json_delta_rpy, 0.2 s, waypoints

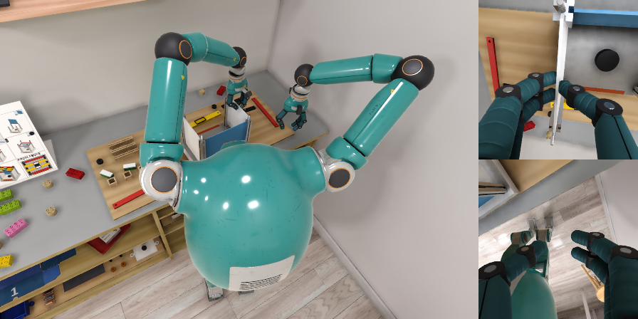R 299 -242 254, 0 1 -100, -6 -100 -1, 31, tips 0 -25 145, 12 23 147, -12 23 147. L 451 -67 240, 4 -11 -99, -39 91 -12, 0, tips 0 7 145, 12 -7 147, -12 -7 146. Base. Camera -383 159 1001, 58 -18 -79, -20 -98 8

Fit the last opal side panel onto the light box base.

{"right": {"position": {"x": -0.1, "y": 0.1, "z": 0.1}, "thumb": {"thumb_x": 0.0, "thumb_y": 0.7, "thumb_z": 0.0}, "index": {"index_x": 0.0, "index_y": -0.5, "index_z": -0.4}, "middle": {"middle_x": 0.0, "middle_y": -0.5, "middle_z": -0.7}}, "left": {"position": {"x": -1.0, "y": 0.0, "z": -14.0}, "rotation": {"roll": -0.1, "pitch": -0.1, "yaw": 0.0}, "thumb": {"thumb_x": 0.0, "thumb_y": -19.7, "thumb_z": -10.9}, "index": {"index_x": 0.0, "index_y": 16.7, "index_z": -8.2}, "middle": {"middle_x": 0.0, "middle_y": 14.6, "middle_z": -7.1}}, "base": {"forward": -0.1, "left": 0.1, "turn_left": 0.0}}
